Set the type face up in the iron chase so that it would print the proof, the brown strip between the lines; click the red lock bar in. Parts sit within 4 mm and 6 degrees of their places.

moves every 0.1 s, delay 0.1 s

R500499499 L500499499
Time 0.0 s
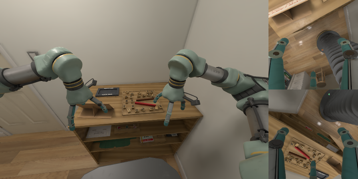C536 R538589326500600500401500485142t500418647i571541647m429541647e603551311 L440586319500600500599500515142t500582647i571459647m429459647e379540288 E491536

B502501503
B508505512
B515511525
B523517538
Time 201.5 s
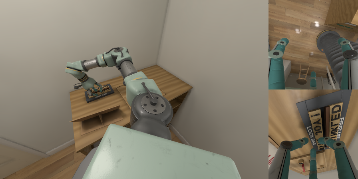C543 R430625375522596518531476592033t500475647i522513647m479512647e487554370 L389583217500600500528500596142t500582647i571459647m429459647e392537148 E426543

R590495509503538512500
R592496509502539512500
R592496509502540511500
R592496509501540510500
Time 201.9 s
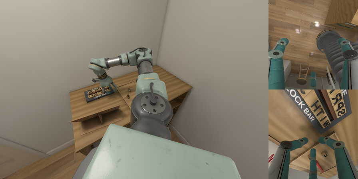C543 R458624378515598513569480570034t500475646i522513647m478512647e519557371 L388583217500600500528500596142t500582647i571459647m429459647e391537148 E426543

R592497509501540510500
R592498509500540509500e593506465
R592499509499540509500e590509457
R592499509499540508500e583513451
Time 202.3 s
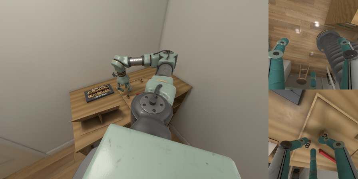C543 R486624381509599507593489534034t500475646i522513647m478512647e549558361 L388583217500600500528500596142t500582647i571459647m429459647e391537148 E426543

R591500508498540508500e575513447
R588500508497539507500e563513448
R579501507497535506500e550511453
R567501506497529505500e537509461
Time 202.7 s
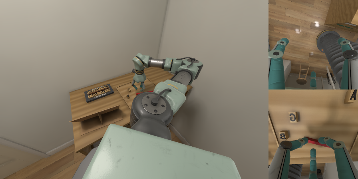C543 R513624384503600502600497492034t500475646i522513647m478512647e571562345 L388583217500600500528500596142t500582647i571459647m429459647e391537148 E426543

R549502504498521503500e525506472
R533504503499514502500e514505483
R518507501e507505491
R509508500500504500500e502507496
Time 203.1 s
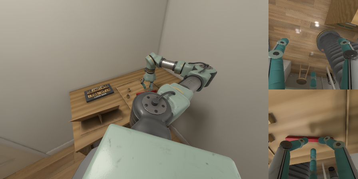C543 R526625386500600500596500474034t500475646i522513647m478512647e577564337 L387582217500600500528500596142t500582647i571459647m429459647e390537148 E426543

R504509499e500505499
R502508499e499506500
R501507499e499503501
R501504499e499502501
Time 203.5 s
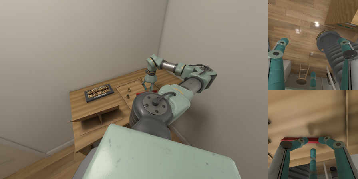C543 R527629386500600500596500472034t500475646i522513647m478512647e578566337 L388583217500600500528500596142t500582647i571459647m429459647e391537148 E426543

R501502499e499501501
Re499501501
hold
hold
R499504497
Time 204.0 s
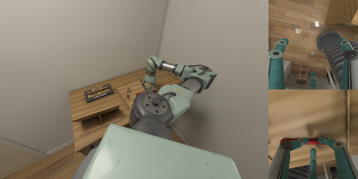C543 R527630386500600500596500472034t500475646i522513647m478512647e578566337 L388583217500600500528500596142t500582647i571459647m429459647e391537148 E426543

R498509496
R498512496
R499511497
hold
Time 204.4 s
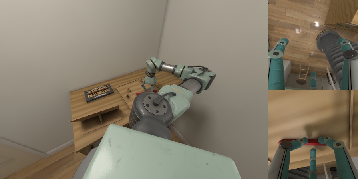C543 R526633385500600500596500472034t500475646i522513647m478512647e577568337 L388583217500600500528500596142t500582647i571459647m429459647e391537148 E426543

hold
R501500499
Rt500503500i495497499m505497499
Rt500511500i490494499
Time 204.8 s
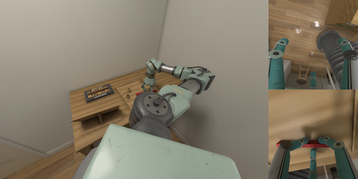C543 R526634385500600500596500472034t500475646i522513647m479512647e577568337 L388583217500600500528500596142t500582647i571459647m429459647e391537148 E426543

Ri495497500m505497500
Rt500505500i496498500m504498500
Rt500502500i497498500m504498500
Ri497498499m502498499
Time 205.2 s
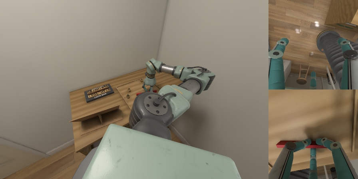C543 R526634385500600500596500472018t500484647i515509647m484509647e577568337 L388583217500600500528500596142t500582647i571459647m429459647e391537148 E426543

Rt500505498i495497497m505497497
hold
R501497499t500505498i495498498m506497497
R501491499m506496498
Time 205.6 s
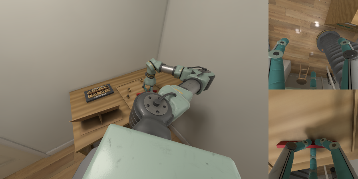C543 R526634385500600500596500472014t500486646i512506645m485509646e577568337 L388583217500600500528500596142t500582647i571459647m429459647e391537148 E426543

R501484499
R500478499e500493501
R500476499i497500499m506496497e500490502
R500481499e500494501
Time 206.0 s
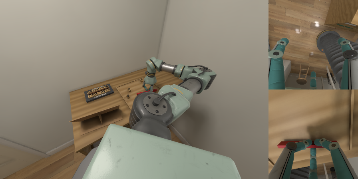C543 R526630385500600500596500472013t500487646i511505645m485509647e578566337 L388583217500600500528500596142t500582647i571459647m429459647e391537148 E426543

Re500495501
hold
R501497499
hold
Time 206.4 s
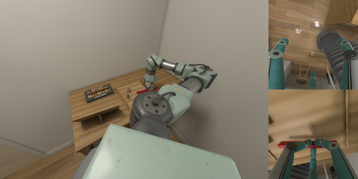C543 R526627385500600500596500472013t500487646i511505645m485509647e578565337 L388583217500600500528500596142t500582647i571459647m429459647e391537148 E426543

Rt500502499i496501499
R499498498
R491497498500499500500
R480496497
R463494497499497500500
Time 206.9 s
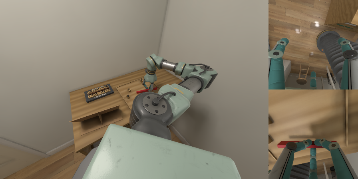C543 R525627385500600500596500472013t500487646i511506645m485509647e577565338 L388583217500600500528500596142t500582647i571459647m429459647e390537148 E426543

R446493496499496500500e469502533
R430493495499495500500e457502542
R420493494499494500500e446502547
R415494493499494500500e439497548
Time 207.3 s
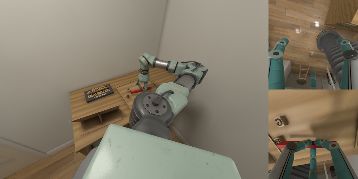C543 R508625384500600499597500476013t500487646i511506645m485509647e566565350 L388583217500600500528500596142t500582647i571459647m429459647e390537148 E426543

R413494493499493500500e431494547
R412495493499494500500
R412495493499493500500i497502499m507495496
R412496493499494500500
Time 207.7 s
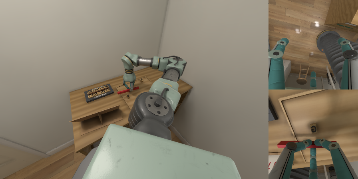C543 R481624383501600497599499483013t500487646i511506645m485509647e544562364 L388583217500600500528500596142t500582647i571459647m429459647e391537148 E426543

R412497493499494500500
R413499493499494500500
R415500493499494501500t500503499i497498499m506497498
R424501493499494501500e420484506
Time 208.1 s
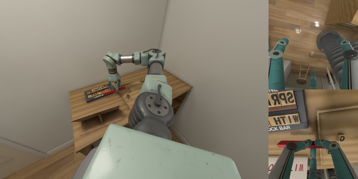C543 R453624381502600496599498490013t500487646i511506645m485509646e518555371 L388583217500600500528500596142t500582647i571459647m429459647e391537148 E426543

R435501494499495501500
R453501495
R469502496500498501500i496501499m506496497
R484504497
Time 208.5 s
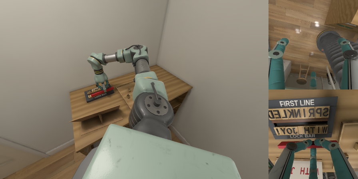C543 R434625380502600495600498495012t500488646i511505645m485509647e501552372 L388583217500600500528500596142t500582647i571459647m429459647e392537148 E426543

R493504499
R498504499
R500503499
R501502499
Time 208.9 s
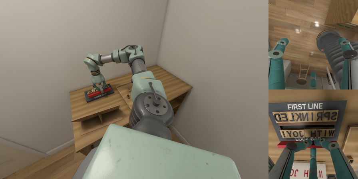C543 R431626380502600495600498496012t500488646i511506646m485509647e498553372 L388583217500600500528500596142t500582647i571459647m429459647e391537148 E426543

R501501499
hold
hold
hold
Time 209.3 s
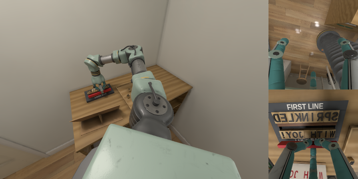C543 R431627380501600495600498496012t500488646i511506646m485509647e498553372 L388583217500600500528500596142t500582647i571459647m429459647e391537148 E426543

R501504498501499500500
R500509497501498500500
R500510498i496501499m505495497
R499508499
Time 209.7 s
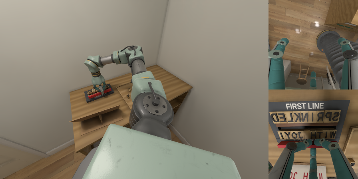C543 R430630380502600496600498497012t500488646i511506646m484509647e498554372 L388583217500600500528500596142t500582647i571459647m429459647e391537148 E426543

R498504503
R497501505i498499498m507497497
R496499507
R496498507
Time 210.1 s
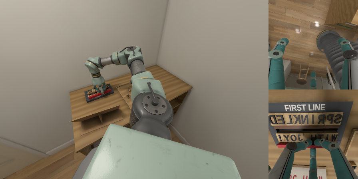C543 R429631381502600496600498498012t500488646i511505645m484509647e496554372 L388583217500600500528500596142t500582647i571459647m429459647e391537148 E426543

R496498507
R497498505i496500499m505495497
R499498502501500498500
R500498499502500497500
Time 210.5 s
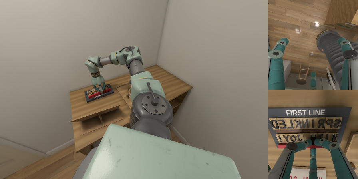C543 R428631383502600496600498498012t500488646i511505645m484509647e494554371 L388583217500600500528500596142t500582647i571459647m429459647e391537148 E426543

R499498497504500494500i497501499
R498498497505500492500
R498498497
R498498497
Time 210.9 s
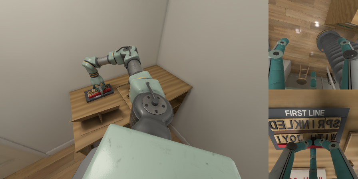C543 R428631383509600500600491497012t500488646i510505645m484509647e490553371 L388583217500600500528500596142t500582647i571459647m429459647e391537148 E426543

R498499497
R498499497500500500500
R499499498499500501500
R500499498499500502500
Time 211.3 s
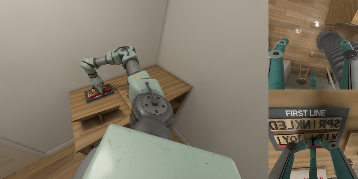C543 R427631383510600500599490497012t500488646i511505645m484509647e489553370 L388583217500600500528500596142t500582647i571459647m429459647e391537148 E426543

hold
hold
hold
hold
R499499498t500502499i498501499m504496498
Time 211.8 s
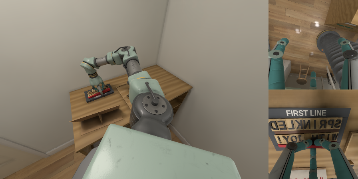C543 R427632382508600499600492497012t500488646i511506645m484509647e489553371 L388583217500600500528500596142t500582647i571459647m429459647e391537148 E426543

Rt500501500i499500500m501499500
Rt500499500i501500500m499500500
Rt500497500i502501500m498500500
Rt500496500i503502500m497501499
Rt500496500i504502500m497501499
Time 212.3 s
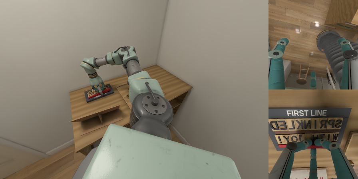C543 R427632382508600499600492497016t500486646i512507645m482510647e489553371 L388583217500600500528500596142t500582647i571459647m429459647e391537148 E426543

Rt500497500m499501500
Ri503501501m501500500
R502498499t500494500i506503501m498501500
R501496499t500486501i516509502m491505500
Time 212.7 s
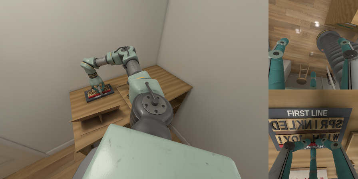C543 R427632382508600499600492497022t500481646i515508645m481511647e489554371 L388583217500600500528500596142t500582647i571459647m429459647e391537148 E426543

R501494498t500478501i526515501m484509500
R501493495500500502500t500481501i526515500
R501493490500500504500t500482501i510506500
R501494487500500504500t500486500i499500500
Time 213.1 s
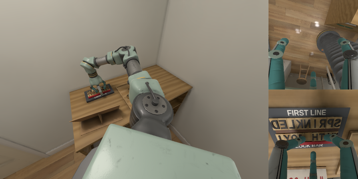C543 R427630381507600499600493497067t500460647i541523646m466520647e490553371 L388583217500600500528500596142t500582647i571459647m429459647e391537148 E426543

R503494485500499505500t500498500
R503494485500499505500t500503500i496498500
R503494486
R502495489500500504500
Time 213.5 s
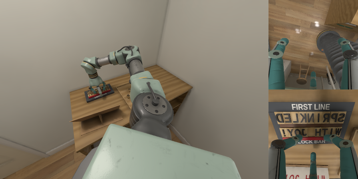C543 R427629377502600500600498498066t500459646i536520646m465520647e495553371 L388583217500600500528500596142t500582647i571459647m429459647e391537148 E426543

R502496491
R502497493500500502500
hold
R501498497
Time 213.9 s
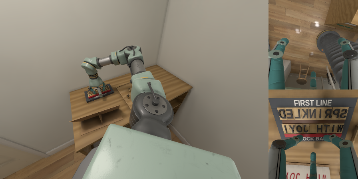C543 R427629375500600500600500498065t500459647i535520646m465520647e497553372 L388583217500600500528500596142t500582647i571459647m429459647e391537148 E426543

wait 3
R502500497501500500500t500496500i504502500m496502500
R502503496t500492500i507504500m492504500
R503505496m493504500
R502507497
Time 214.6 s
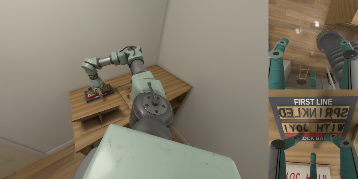C543 R428629375500600500600500498076t500454647i540523646m460523647e497554372 L388583217500600500528500596142t500582647i571459647m429459647e391537148 E426543

R501507498
R501508498
R501508498
R501509498
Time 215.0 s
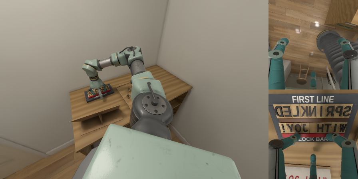C543 R428632374499600501600501498081t500451647i542524646m458524647e497554372 L388583217500600500528500596142t500582647i571459647m429459647e391537148 E426543

R501512499
R502515499i500500501
R502517499i500499502
R502518499t500498501
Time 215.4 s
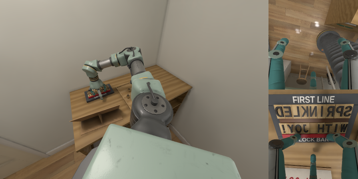C543 R427632375498600502600502498081t500453646i543526645m458524647e496555373 L388583217500600500528500596142t500582647i571459647m429459647e391537149 E426543

R503518499t500497501i500498503
Ri500497503
Rt500495501i500496503
hold
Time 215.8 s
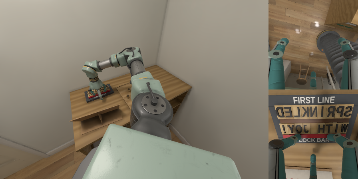C543 R426633376498600504600502497081t500454646i543527645m458524647e495555373 L387583218500600500528500596142t500582647i571459647m429459647e390537150 E426543

Rt500494502i500495504
hold
R504518500t500493502i500494504
Rt500492501
Ri500493503
R504521500t500491501
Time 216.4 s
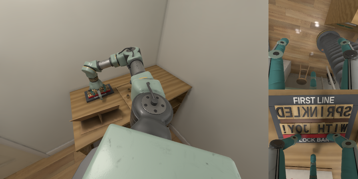C543 R426632376498600504600502497081t500454647i543526647m458524647e494555373 L387583218500600500528500596142t500582647i571459647m429459647e390537150 E426543

R504522500t500491501
Rt500490501i500493502
Ri500492502
R503522500495499498500t500490501
Rt500489501
R503522500i499492502
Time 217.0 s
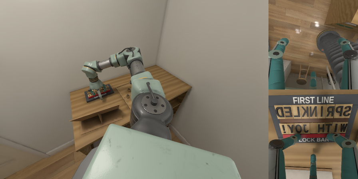C543 R426632376498600505600502497081t500453646i543526646m458524647e494555374 L387583218500600500528500596142t500582647i571459647m429459647e390537150 E426543

hold
Rt500488501i499491502
hold
R503521500t500488501
R503516500t500488501
R502508500t500488501
R502498500t500488501
R501487500
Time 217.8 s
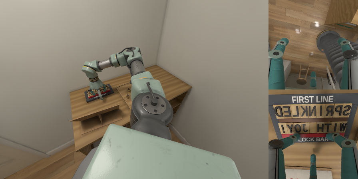C543 R427632375499600503600501497085t500446647i543524647m458524647e495555373 L387583218500600500528500596142t500582647i571459647m429459647e390537149 E426543

R501475500t500495500i493493500m505497500
R501461499t500519498i476488493m524486494
R503448498t500536493i461483483m538478485e506482500
R503441497t500504499i508509500m492504501e503478499
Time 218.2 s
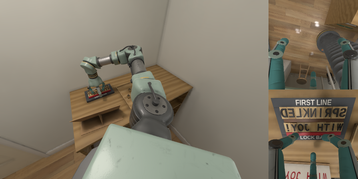C543 R428623374500600501600500498041t500461645i520510642m479512641e498552371 L388583217500600500528500596142t500582647i571459647m429459647e392537148 E426543

R502441498
R501448499
R500460499
R500473499i504502500
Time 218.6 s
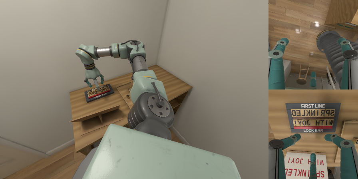C543 R428607374500600500600500498079t500451646i541524647m459523647e499546372 L388583217500600500528500596142t500582647i571459647m429459647e391537148 E426543

R501484499m499501500
hold
hold
hold
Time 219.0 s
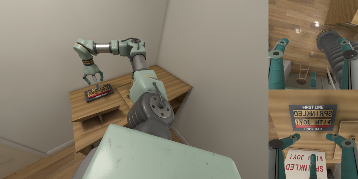C543 R428603374500600500600500498081t500451646i542524646m458524647e499545371 L388583217500600500528500596142t500582647i571459647m429459647e391537148 E426543

hold
hold
hold
hold
